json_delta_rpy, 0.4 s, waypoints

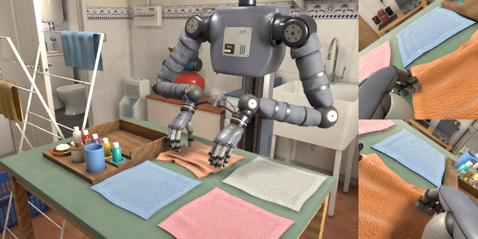R 377 -64 28, 3 14 -99, 100 -2 3, 57, tips 15 11 125, 21 83 125, 4 83 125, -13 84 122, -28 85 109. L 390 108 28, 3 -14 -99, -100 1 -3, 57, tips 15 -11 124, 21 -83 125, 4 -83 125, -12 -84 122, -27 -82 111. Base. Camera 1237 634 507, -73 -61 -32, -64 77 -1

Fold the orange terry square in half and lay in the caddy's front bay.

{"right": {"position": {"x": -0.6, "y": 0.5, "z": -9.5}, "rotation": {"roll": -0.2, "pitch": -0.7, "yaw": 0.0}, "grip": 0.60, "thumb": {"thumb_x": 0.1, "thumb_y": -0.6, "thumb_z": -0.1}, "index": {"index_x": 0.0, "index_y": 0.2, "index_z": 0.0}, "middle": {"middle_x": 0.0, "middle_y": -0.2, "middle_z": 0.0}, "ring": {"ring_x": 0.0, "ring_y": -0.2, "ring_z": 0.0}}, "left": {"position": {"x": -0.9, "y": 0.0, "z": -9.4}, "rotation": {"roll": 0.2, "pitch": -0.5, "yaw": 0.0}, "grip": 0.60, "thumb": {"thumb_x": -0.1, "thumb_y": 1.0, "thumb_z": 0.2}, "index": {"index_x": 0.1, "index_y": -0.1, "index_z": 0.0}, "middle": {"middle_x": 0.0, "middle_y": -0.3, "middle_z": 0.0}, "ring": {"ring_x": 0.0, "ring_y": 0.8, "ring_z": 0.0}, "little": {"little_x": -1.0, "little_y": -3.3, "little_z": -1.5}}}
